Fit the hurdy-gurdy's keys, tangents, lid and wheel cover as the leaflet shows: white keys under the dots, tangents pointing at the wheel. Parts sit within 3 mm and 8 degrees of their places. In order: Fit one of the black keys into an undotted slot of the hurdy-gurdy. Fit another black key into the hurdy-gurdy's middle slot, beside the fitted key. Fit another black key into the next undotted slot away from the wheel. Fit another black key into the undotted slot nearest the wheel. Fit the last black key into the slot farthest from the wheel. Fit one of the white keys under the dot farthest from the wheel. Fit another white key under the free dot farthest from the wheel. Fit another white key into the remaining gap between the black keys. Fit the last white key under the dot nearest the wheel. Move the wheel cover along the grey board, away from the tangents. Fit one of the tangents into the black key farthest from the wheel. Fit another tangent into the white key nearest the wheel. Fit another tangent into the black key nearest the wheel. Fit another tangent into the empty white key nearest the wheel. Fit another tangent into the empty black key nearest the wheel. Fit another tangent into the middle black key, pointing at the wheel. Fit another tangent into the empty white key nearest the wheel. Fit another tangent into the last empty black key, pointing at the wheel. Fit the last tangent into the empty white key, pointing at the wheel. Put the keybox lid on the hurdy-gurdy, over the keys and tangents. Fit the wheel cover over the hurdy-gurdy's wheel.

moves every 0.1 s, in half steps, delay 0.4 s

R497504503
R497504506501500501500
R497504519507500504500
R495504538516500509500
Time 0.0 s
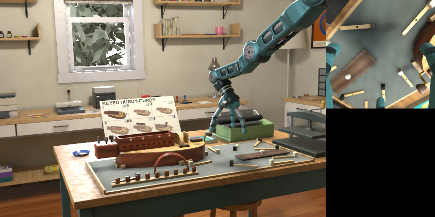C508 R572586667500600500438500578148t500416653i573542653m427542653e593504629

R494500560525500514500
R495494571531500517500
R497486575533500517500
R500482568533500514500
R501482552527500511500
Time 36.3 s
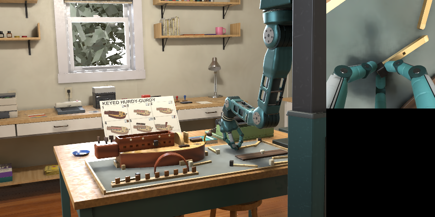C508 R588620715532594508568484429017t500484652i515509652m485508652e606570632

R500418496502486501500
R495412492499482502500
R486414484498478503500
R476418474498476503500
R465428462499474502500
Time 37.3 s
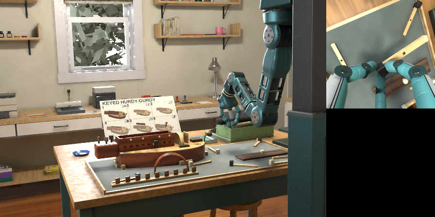C508 R582588710523595520584490446017t500484652i515509652m486508652e604569635

R411498415495450504500
R407502410497448505500
R406502409500446504500
R404502408501446503500
R404502408501446503500
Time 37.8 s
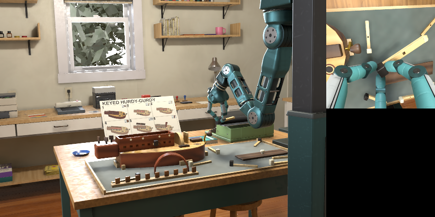C508 R564580693513596524597493478017t500484652i515509652m486508652e600570632

R406502409501448503500
R405502411503450502500
R403502410503452502500
R404504408504456500500
R404504408504460500500
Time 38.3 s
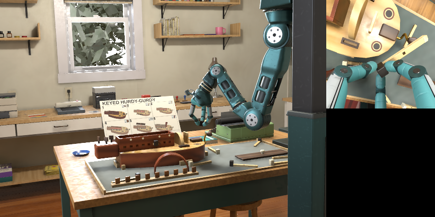C508 R538580670498596527596495527017t500484652i515509652m486508652e594570625

R406504412504464498500m510493494
R412506418504470498500m510493494
R425510428502480497500m510492494
R440514442501488498500m510492494
R459522463500494500500m511492494
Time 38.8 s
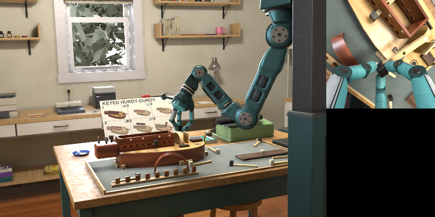C508 R513580647486595527577493563017t500484652i515509652m486508652e583567621

R478534486500498500500m511492494
R489536507498500496500m511492494
R491528518498500492500m511492494
R491514518498500492500m511492494
R498506508499500494500m510492494
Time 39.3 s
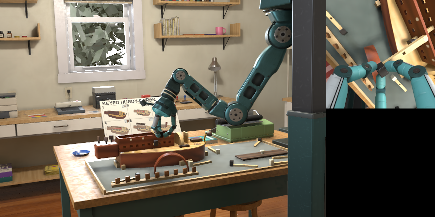C508 R494583630485595527565489575017t500484652i515509652m486508652e571562615

Rm510492494
Rm510492494
Rm511492494
Rm511492494
Rm510492494
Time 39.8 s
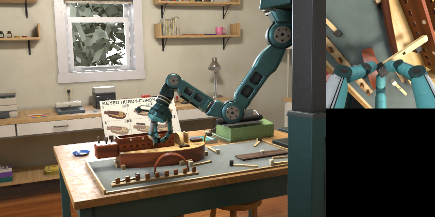C508 R492589634490596526564487575017t500484652i515509652m486508652e569560617

R500504496m510492494
Rm510492494
Rm510492494
Rm510492494
R501500498m510492494
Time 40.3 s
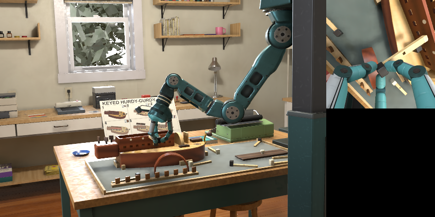C508 R492589633490596526564486575017t500484652i515509652m486508652e569560617

R501504498m510492494
R501522498m510492494
R502542501497500501500m510492494
R499544509m510492494
R497536512m510491494
R498520508m510491494
Rm510491494
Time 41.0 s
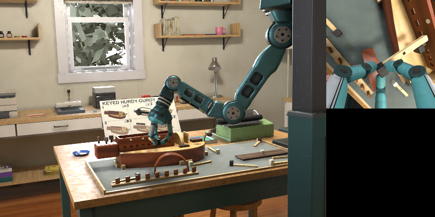C508 R492592633490596525564487576017t500484652i515509652m486508652e570561617

Rm510491494
R502500497i492495496m510491493
Rm510491493
R500502500499502502500m510491494
R501502503t500510495i491495496m511491494
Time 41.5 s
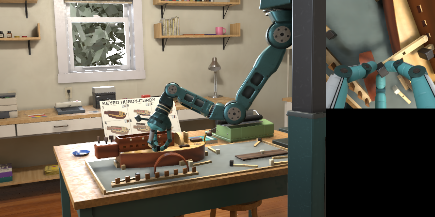C508 R491598636490597524564488576017t500484652i515509652m486508652e571562618

R500500504i490494495m511491493
R500500504m512490493
R499500506m512490493
R499502506t500511495m512490493
R498500503m512490493
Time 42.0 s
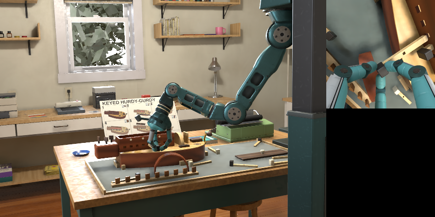C508 R491599636490597524565489575017t500484652i515509652m486508652e571562618

R500500500m512490493
Rm512490492
Rm512490493
R501502498m512490493
R496502510m512490493
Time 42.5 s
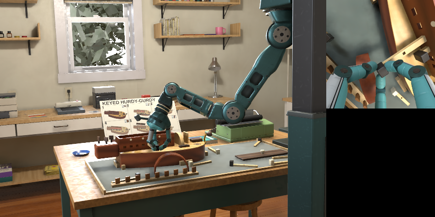C508 R490598638490597524565489575016t500484652i515509652m486508652e570561619

R493502524m512490493
R486500538m512490493
R483500546m512490493
R485500543m512490493
R491502534m512490493
R493500524i491495496m512490493
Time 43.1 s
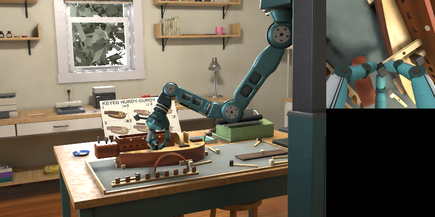C508 R488599642490597524565489575017t500484652i515509652m486508652e569560621

R496500518m512490493
Rm512490493
Rm512490493
Rt499510495m511490493
R502502497m511490493
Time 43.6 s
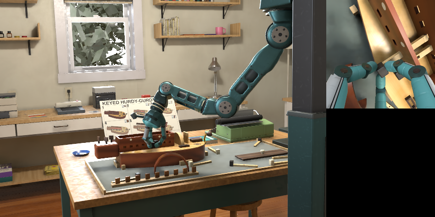C508 R485599652490597524565489575016t500484652i515509652m486508652e565556626

Rm511490493
Rt500508496i493496497m509493495
Rt500503499i498499499m503497499
Rt500499500i501500500m499500500
Rt500499500i501501500m499501500
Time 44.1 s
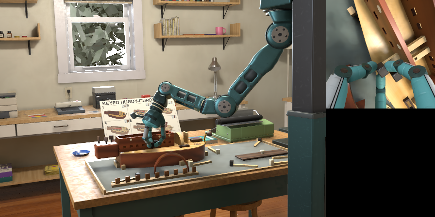C508 R484599653489597524565489575017t500484652i515509652m486508652e564556627

Rt500499500i501501500
Rm499500500
R502498497503500499500
R503484495506500501500
R505474489511500505500
R510482473524500507500
R515494460535500512500t500499500
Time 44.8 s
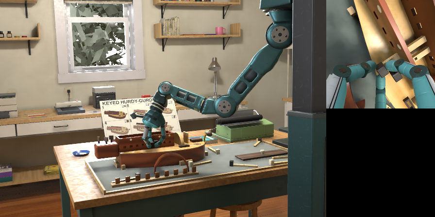C508 R484599653490597524565489575021t500482652i517510652m484509652e564556627

R518506452537500513500m499500500
R517512457531500510500t500498500
R510522476517500506500t500499500
R501530498506500501500
R495524516
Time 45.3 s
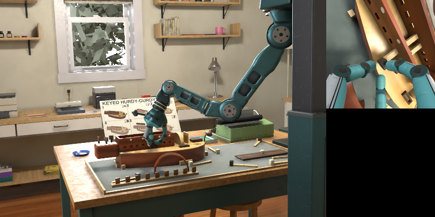C508 R486595649484591539566480572021t500481652i517510652m484510652e569560620

R491510523
R494502517
R498500511
R500500504
hold
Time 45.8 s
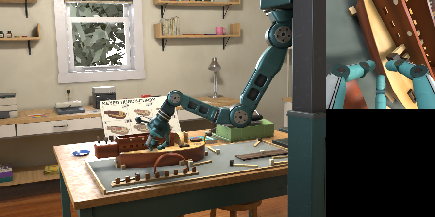C508 R487600646480583552567473569023t500480652i517510652m483510652e575564615

hold
hold
R502490492t500497500i503502501m497502500
R503478488499500502500
R496478479492502502500m498501500
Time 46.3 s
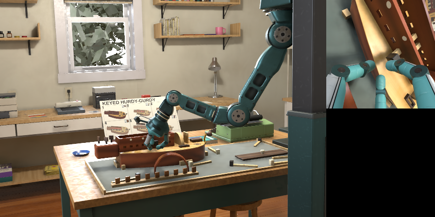C508 R486600649480583552567473569023t500480652i517510652m483510652e574564616

R489484468481506500500
R482496454468510502500
R475510442457514502500
R472520436443520500500
R471526433437522499500
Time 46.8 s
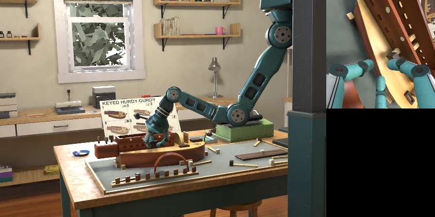C508 R485596646480585549568477569029t500477652i520511653m480511652e573563616

R472530431436522498500
R471530433438522495500
R475528438450518493500
R480528445464514494500
R487528459480508497500
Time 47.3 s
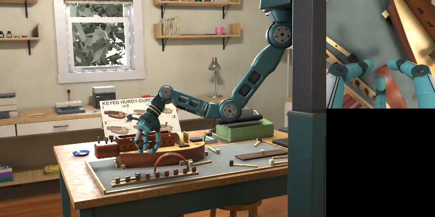C508 R478600629485599507579508561029t500477652i520511653m480511652e567559618

R493524472493502500500
R501516484
hold
hold
hold
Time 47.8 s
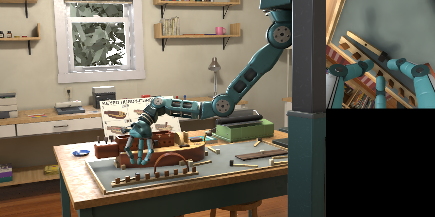C508 R472608615489596475587522544029t500477652i520511653m480511652e560554620

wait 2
R504516498
R505534496
R505540496
R505534496499500502500
R504526498
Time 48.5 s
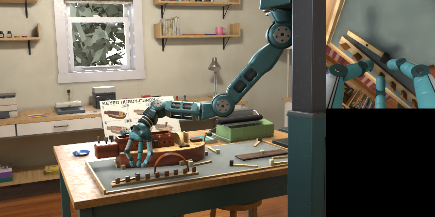C508 R471609614489596475587522545029t500477652i520511653m480511652e560554620

R506518499
hold
hold
R506498494
Rt500503500i497498500m502499500
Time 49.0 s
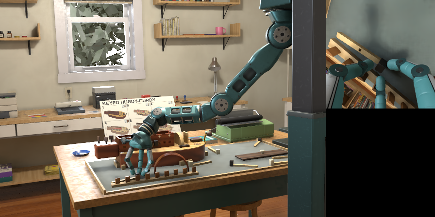C508 R471618614488596474587523545029t500477652i520511653m480511652e559553620

Rt500505500i495497500m504497500
Rt500505500
Rt500502499i496498498m503498499
Rt500509496i488493493m511493494
Rt500514493i482489489m518490489
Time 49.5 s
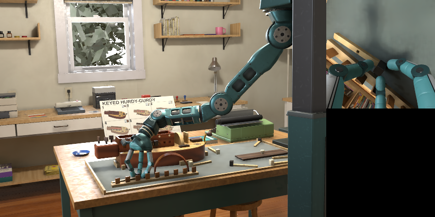C508 R471620614488596474587523544028t500478652i519511653m481511652e559552620

Rt500516492i480489488m520488488
Rm521487487
hold
Ri483490490
hold
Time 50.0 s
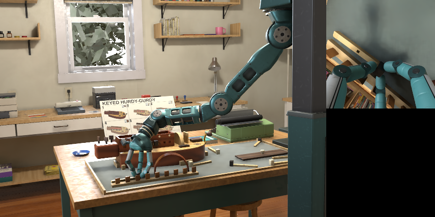C508 R471620614488596474587523544016t500484651i513507651m485509652e558552620

R507496497
R506488499501500506500
R507476497502500513500t500513494i484491491m520488488
R507460497499500516500
R505448496499500516500
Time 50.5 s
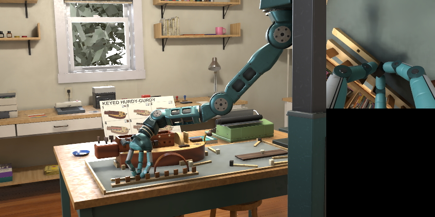C508 R471620614488596474587523544015t500485651i512507651m485509652e558552620

R504456498503494518500t500512494i485492492m518489489
R505472496507484519500t500511494i494498497m515490491
R505478496513468524500t500510495i497499498m513491492
R502476497519454530500t500505498i502502502m507494496
R504476498526448535500i502502502m507493496
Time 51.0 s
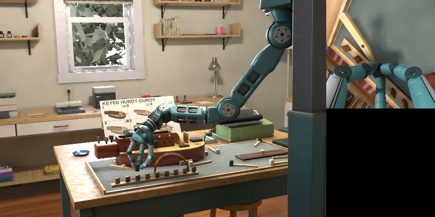C508 R471610614476594474583533545009t500484651i507504649m487508651e565558619

R504476498531444538500t499508497i500501501m508492495
R505478496534442537500t500508496i494497496m508493495
R505478496535442538500t500507497m507493496
R504480498540444538500t499506497i498499498m506493496
R504482498544446536500i500500499m506493496
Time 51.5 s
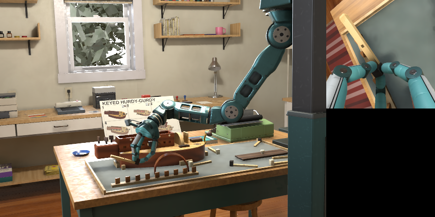C508 R471604614460589479550541576012t500483652i509505651m487508651e569560620

R503482495546448533500m506493496
R503482495549450530500t499508496i498499499m507492495
R502484497550452529500t499509495i496497498m509491494
R502484497553452528500t499510495i495497497m510491493
R504482498554452526500t499510495i495496497m510490493
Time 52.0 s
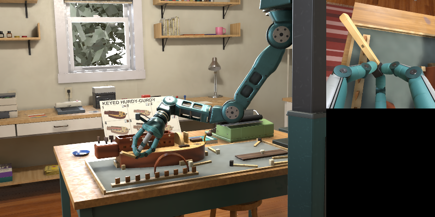C508 R471598614440578483492515599011t500483652i509505649m486508651e570561621

R504482498558454524500t499511495i494496497m511489493
R504484498560456521500i494496496m512489492
R504484498561456516500t499512494i494496496m512489492
R504484498563458513500i494496497m511489493
R502482497563458508500i495496497m511489492
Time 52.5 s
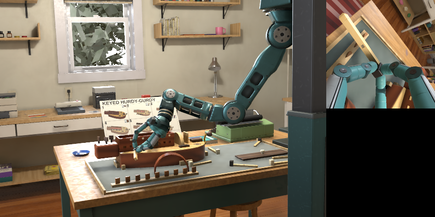C508 R471592614427567489453462580010t500484651i508504649m487508651e570561618

R504482498565458505500i495496497m511489492
R504482500565458505500t499511495i495496497m511489493
R506484501566460503500i496496497m510489493
R506484501566460503500i496497497m510489493
R507484504564460502500t499511495i496497498m510489493
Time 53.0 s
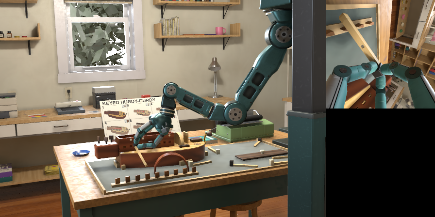C508 R472587615422562494438424522010t500484651i507504649m487508651e570561613

R509486505566460500500t499510495i497497498m510489493
R509488508568460497500t499511495i497497498m510489493
R511490509565460493500t499510495i497497498m510489494
R514492511564460488500t499510495i497497498m509489494
R515496514563458485500t499510495i497497499m509489494
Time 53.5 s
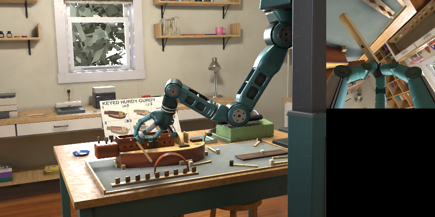C508 R473583616421561501446431453010t500484651i508504649m487508651e571562607

R515500514560458478500t499510495i498497498m509489493
R515502514558458475500t499510495i498497498m509489493
R514502516554456470500t499509496i499498499m508490494
R514506516550454465500t499510495i498498499m509489494
R512510515543456465500t499511494i497497498m509489493
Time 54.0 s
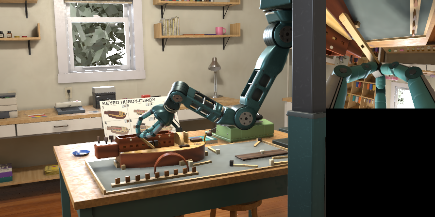C508 R476580620426566508470478407010t500484651i508504649m486508651e575564604

R510516511536460468500t499511494i497497498m509489493
R506520506521472473500t499511495i497497499m510489494
R502522504510486476500t499512494i496496498m511488493
R496522507502494471500t499509496i501499500m507490495
R490520513498498461500t499507497i501499500m506491496
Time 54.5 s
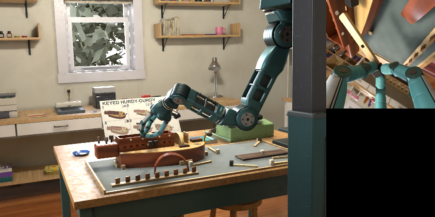C508 R480582625443581514512525404010t500484651i508505649m486508651e577565604

R490514517497500463500t499507497i501499500m507491495
R492510514497500467500t499510495i499497499m508490494
R499506506498500480500t499510495i498497499m508490494
Rt499510495i498497499m508490495
R504500498t499510495i499497499m508490494
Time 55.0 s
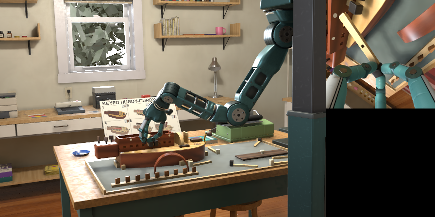C508 R479588628468594514530524408011t500484651i509505650m486508651e569561605

Rt499510495i499497498m508490494
R503500499t499509496i499498499m508490495
R513498501t499510495i500498499m508490494
R530496504t499511495i498497499m509489494
R554502512t499511495i498497499m509489494
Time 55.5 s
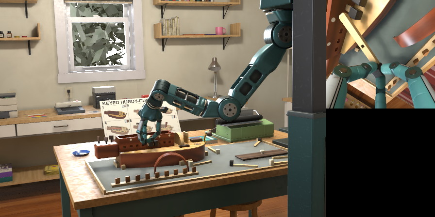C508 R479588630479597513533519408011t500484651i508505649m486508651e562556606

R574510517t499511494i498496498m509489493
R582514520498506499500t499510495i497496498m509488493
R579514520498512499500t499509495i498497498m509489494
R582516522497520498500t499510495i498497498m509488493
R589520524496528495500i500498500m508490495
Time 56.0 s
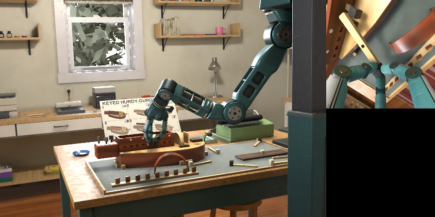C508 R487589632479597513533519408011t500484651i508505649m486508651e567560607

R591520523494534494500t499509496i500498500m507491495
R591520523493538496500t499511495i498496499m509489494
R589520527495538497500t499512494i496495497m511488493
R588524533496536495500t499512494i496495497m511488493
R583524537496530495500t499510495i497496497m509489493
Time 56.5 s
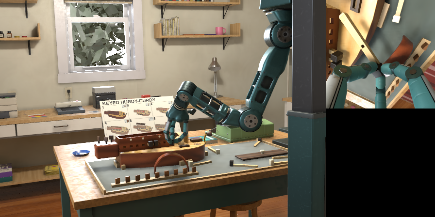C508 R507592638482597513520516403011t500484651i508505649m486508651e583568609

R577524538498524496500t499508496i501498499m507490495
R573524542499514497500t499506497i502499501m505492496
R568526546501506498500t499508497i502499501m506492496
R565528554t499508496i500498500m507491496
R564530560i495497497m508491495
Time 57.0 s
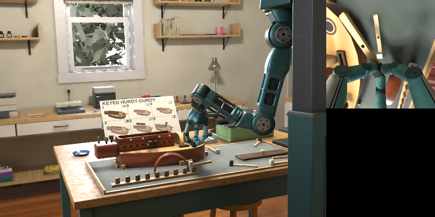C508 R533598648489599512486510402010t500484651i508504649m486508651e596572611

R562532564t499508496i497498498m508490495
R557534563t499509496i497498498m509490494
R555540560t499510495i496498497m510489493
R549544551t499510495m510489493
R530542532i496498498m510489494
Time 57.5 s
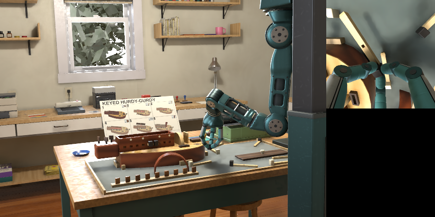C508 R551605663490599512481510402011t500484651i508505649m486508651e611574610

R513540513t499510495i495497498m510488493
R503532502t499511495i495497497m511488493
R501522498t499508496i496498498m509491495
R499512497t500503499i499499499m503497498
Rt500499500i501500500m499500500
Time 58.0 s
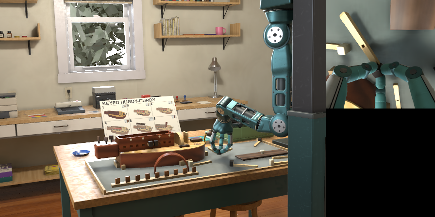C508 R563616677490599512481510402010t500484651i508505649m486508651e616574607

Rt500499500i502501500
Rt500498500i502501500m499501500
Rt500498500i503502500m498501500
Rt500497499m497502499
hold
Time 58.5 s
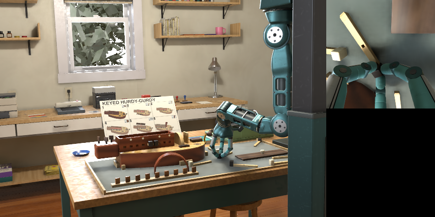C508 R563620677490599513481511402013t500483652i508505649m485509652e617574607

Rt500498501i505503502m498501501
Ri506504502
Rt500499501i506504503m499501501
Rt500499500i505503502
Rt500499500
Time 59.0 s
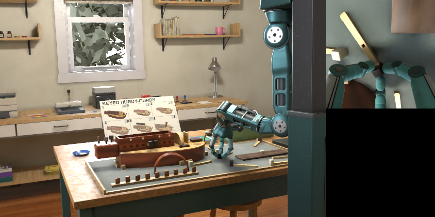C508 R563620677490599513481511402020t500479651i512507649m482510651e617574607

hold
hold
R499488497500512496500
R499474497501526491500
R495464497503540488500
R492462498505552484500
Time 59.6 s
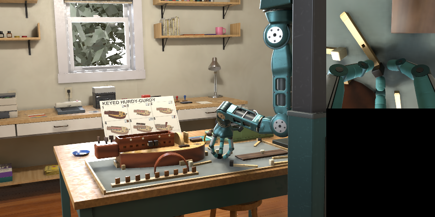C508 R563620677490599513481511402028t500478652i519511652m481511652e617574607

R489464498506552483500
R489470498505542484500
R494486499504528490500
R497502498503516495500
R499506497
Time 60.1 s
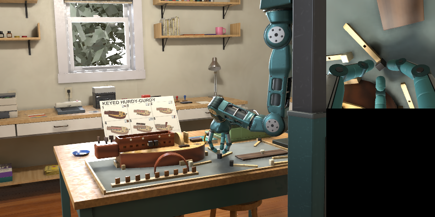C508 R563613677502599516456515412028t500477652i519511652m480511652e609574613

hold
R501502498500500500500
hold
R500504496
R500518496500502500500
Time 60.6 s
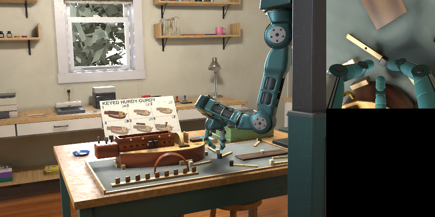C508 R561609677514597518438523425028t500477652i519511652m480511652e599572618

R500536496500504500500
R501542498
R501538498
R502530497
R500520496
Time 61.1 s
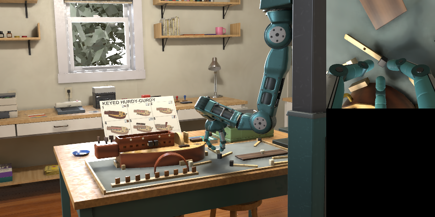C508 R561612677515597517437522426028t500477652i519511652m480511652e599572618

R500510496
hold
hold
Rt500502500i498499500m502499500
Rt500504500i496498500m504498500
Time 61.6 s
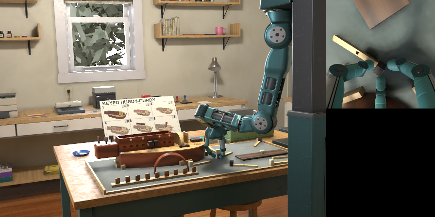C508 R561620677515597517437522426028t500477652i519511652m480511652e600572617

Rt500504500
Rt500502500i498499500m502499500
Rt500506497i492495496m508495496
Rt500514493i482490490m518490490
Rt500520489i475485483m525486483
Rt500519490
